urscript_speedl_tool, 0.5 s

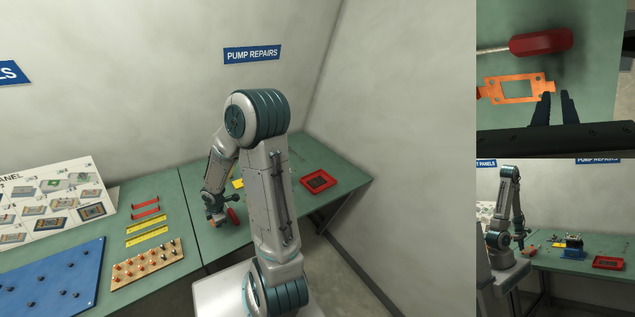R -88 678 346, 0 100 -1, 44 -1 -90, 15. Base. Head -20 41. Camera 727, 0 66 76, 100 0 0

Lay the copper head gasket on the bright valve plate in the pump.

speedl(in_tool([-0.001, 0.000, 0.005, 0.00, 0.00, 0.00]), a=5)
rq_move(219)
set_base([0.000, 0.000, 0.000])
set_head([0.00, 0.00])
